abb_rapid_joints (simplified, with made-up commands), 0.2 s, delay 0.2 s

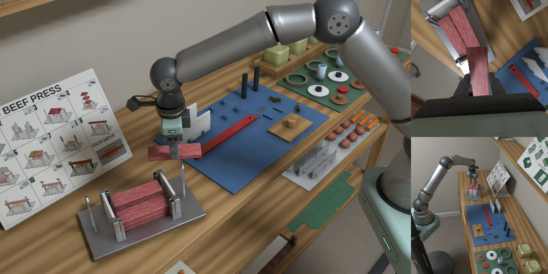R joints 22 39 18 78 -16 65 -1, 629 -134 201, -1 -7 -100, 0 -100 7, 43. Torso joints 582. Base. Camera 624 676 892, -7 -77 -63, -99 10 -1
MoveAbsJ [22.4,39.0,17.6,78.4,-16.5,64.8,-1.2], v10, fine, tool0;
g_MoveTo 42.6;
Set_torso [582.4];
Set_base [0.0,0.0,0.0];

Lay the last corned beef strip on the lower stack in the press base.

MoveAbsJ [14.4,50.0,19.0,59.9,-20.3,71.9,-8.2], v400, fine, tool0;
g_MoveTo 41.3;
Set_base [-0.1,0.0,0.0];
